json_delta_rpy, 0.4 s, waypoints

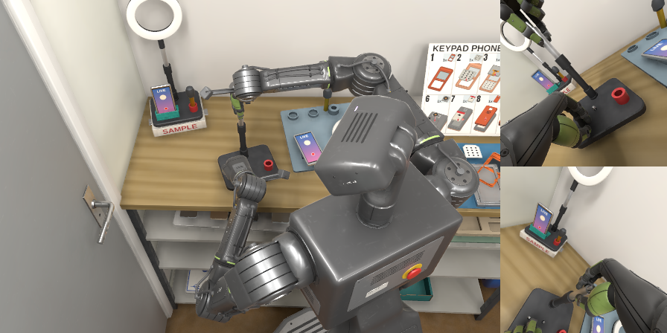R 565 32 212, 1 0 -100, 96 -29 0, 7, tips 15 36 124, 24 56 124, 6 59 125, -10 41 57, -22 41 51. L 482 79 32, 30 -4 -95, -95 13 -30, 2, tips 15 -40 123, 24 -56 125, 6 -56 125, -10 -40 66, -22 -39 60. Base. Camera -313 385 1148, 57 -24 -78, -45 -89 -5

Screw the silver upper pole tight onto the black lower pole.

{"right": {"position": {"x": 1.5, "y": 1.4, "z": 0.3}, "rotation": {"roll": -0.1, "pitch": -0.1, "yaw": -12.1}, "grip": 0.00, "thumb": {"thumb_x": 0.1, "thumb_y": 0.7, "thumb_z": -0.3}, "middle": {"middle_x": 0.2, "middle_y": 0.4, "middle_z": -0.2}, "ring": {"ring_x": -0.6, "ring_y": 0.5, "ring_z": -0.4}, "little": {"little_x": 0.2, "little_y": 0.4, "little_z": -0.4}}, "left": {"position": {"x": -1.5, "y": 1.9, "z": -16.5}, "rotation": {"roll": 0.6, "pitch": 1.1, "yaw": 0.1}, "grip": 0.26, "thumb": {"thumb_x": -0.8, "thumb_y": 22.4, "thumb_z": 4.0}, "index": {"index_x": 0.1, "index_y": 0.4, "index_z": 0.2}, "middle": {"middle_x": 0.0, "middle_y": 0.0, "middle_z": -0.3}, "ring": {"ring_x": 0.0, "ring_y": 0.1, "ring_z": -0.1}, "little": {"little_x": 0.2, "little_y": 0.0, "little_z": 0.1}}}
